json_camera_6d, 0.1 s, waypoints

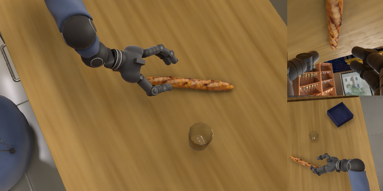R 74 -69 1487, 81 18 56, 10 -98 17, 61, tips 0 -43 176, 15 41 178, -15 41 178. Camera 1454, -2 -38 -92
{"arm": {"position": [0.074, -0.069, 1.487], "rotation": [-0.581, 0.086, 0.809, 0.098, -0.980, 0.175], "gripper": 0.061, "thumb": [0.000, -0.043, 0.176], "index": [0.015, 0.041, 0.178], "middle": [-0.015, 0.041, 0.178]}}

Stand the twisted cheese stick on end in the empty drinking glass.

{"arm": {"position": [0.136, -0.054, 1.530], "rotation": [-0.581, 0.087, 0.809, 0.100, -0.979, 0.177], "gripper": 0.061, "thumb": [0.000, -0.043, 0.176], "index": [0.015, 0.041, 0.178], "middle": [-0.015, 0.041, 0.178]}}
